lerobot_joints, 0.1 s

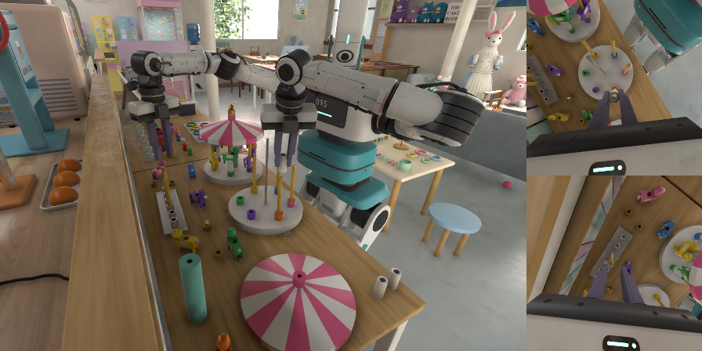R joints 113 13 -119 40 -57 94 -81, 617 -194 199, -1 0 -100, -97 -23 1, 30. L joints 111 38 -88 104 -58 91 -52, 380 91 226, -14 -22 -97, -85 52 1, 20. Torso joints 298. Base. Camera 826 596 549, -53 -70 -48, -81 59 2
{"right_j1.pos": 112.8, "right_j2.pos": 12.6, "right_j3.pos": -119.1, "right_j4.pos": 39.6, "right_j5.pos": -57.5, "right_j6.pos": 93.5, "right_j7.pos": -81.2, "right_grip.pos": 23, "left_j1.pos": 111.3, "left_j2.pos": 37.6, "left_j3.pos": -88.0, "left_j4.pos": 104.0, "left_j5.pos": -57.7, "left_j6.pos": 91.2, "left_j7.pos": -51.6, "left_grip.pos": 16, "t1.pos": 297.7, "forward.pos": 0.0, "left.pos": 0.0, "turn_left.pos": 0.0}

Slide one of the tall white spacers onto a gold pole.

{"right_j1.pos": 110.6, "right_j2.pos": 11.1, "right_j3.pos": -119.3, "right_j4.pos": 35.8, "right_j5.pos": -58.2, "right_j6.pos": 92.7, "right_j7.pos": -83.3, "right_grip.pos": 23, "left_j1.pos": 110.5, "left_j2.pos": 37.5, "left_j3.pos": -88.3, "left_j4.pos": 104.4, "left_j5.pos": -58.6, "left_j6.pos": 90.2, "left_j7.pos": -51.6, "left_grip.pos": 0, "t1.pos": 297.8, "forward.pos": 0.0, "left.pos": 0.0, "turn_left.pos": 0.0}
